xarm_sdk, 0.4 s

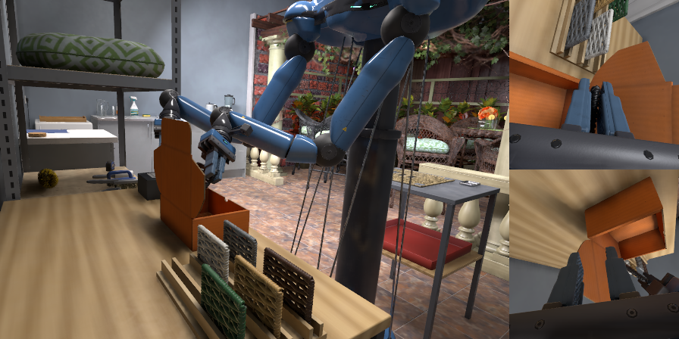R 567 -228 180, 20 62 -75, -95 31 0, 30. L 536 67 170, 42 70 -58, 78 6 63, 14. Base. Camera 837 770 346, -50 -84 -20, -86 50 5
right.set_servo_cartesian([566.6, -227.7, 179.6, 179.6, 41.0, -108.5])
right.set_gripper_position(269)
left.set_servo_cartesian([535.9, 66.8, 170.5, 132.6, -31.6, 123.7])
left.set_gripper_position(128)
base.move(0.0, 0.0, 0.0)

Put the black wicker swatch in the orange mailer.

right.set_servo_cartesian([566.6, -227.5, 179.7, 179.6, 41.0, -108.5])
left.set_servo_cartesian([536.1, 66.5, 164.0, 132.5, -31.1, 123.7])
left.set_gripper_position(63)
base.move(0.1, 0.0, 0.0)
